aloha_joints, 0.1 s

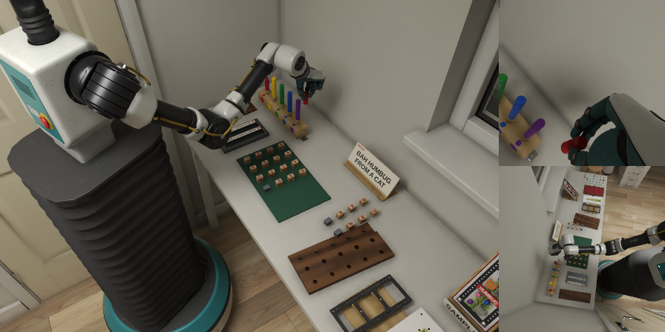R joints 36 6 79 4 -77 2, 619 -284 983, 0 0 -100, 100 -6 0, 9, tips 16 32 124, 24 57 125, 7 56 126, -10 42 56, -22 41 51. Torso joints 439. Base. Camera -318 -895 1850, 48 47 -74, 64 -76 -7
[0.621, 0.109, 1.371, 0.069, -1.347, 0.035, 0.10, 0.016, 0.032, 0.124, 0.024, 0.057, 0.125, 0.007, 0.056, 0.126, -0.010, 0.042, 0.056, -0.022, 0.041, 0.051, 0.439, 0.000, 0.000, 0.000]

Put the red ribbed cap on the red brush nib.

[0.622, 0.109, 1.369, 0.069, -1.346, 0.035, 0.00, 0.016, 0.045, 0.121, 0.023, 0.052, 0.123, 0.006, 0.050, 0.123, -0.010, 0.041, 0.057, -0.021, 0.041, 0.052, 0.439, 0.000, 0.000, 0.009]
